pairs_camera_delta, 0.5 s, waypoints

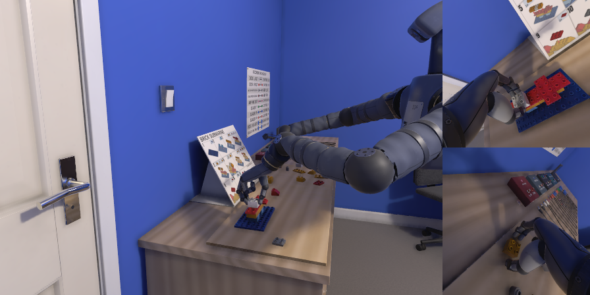R 321 92 1730, 2 98 19, 2 -19 98, 51, tips 15 14 124, 24 80 125, 6 80 125, -10 40 66, -22 39 60. L 104 172 1013, 1 98 18, 94 5 -34, 25, tips 16 -25 124, 23 -65 126, 6 -65 125, -10 -43 55, -22 -41 51. Base. Camera 440, -1 -98 -18

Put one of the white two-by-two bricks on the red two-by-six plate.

R: position x=+0 y=+0 z=-1 grip=+1 thumb thumb_x=+0 thumb_y=+0 thumb_z=+0 index index_x=+0 index_y=+0 index_z=+0 middle middle_x=+0 middle_y=+1 middle_z=+0 ring ring_x=+0 ring_y=+0 ring_z=+0 little little_x=+0 little_y=+0 little_z=+0 | L: position x=+0 y=+10 z=+4 rotation rx=-0.1 ry=+0.1 rz=-0.1 grip=-15 thumb thumb_x=+4 thumb_y=-38 thumb_z=-16 index index_x=-3 index_y=+20 index_z=-7 middle middle_x=-1 middle_y=+17 middle_z=-8 ring ring_x=+0 ring_y=+0 ring_z=+0 little little_x=+0 little_y=+0 little_z=+0 | base forward=+0 left=+0 turn_left=+0.0
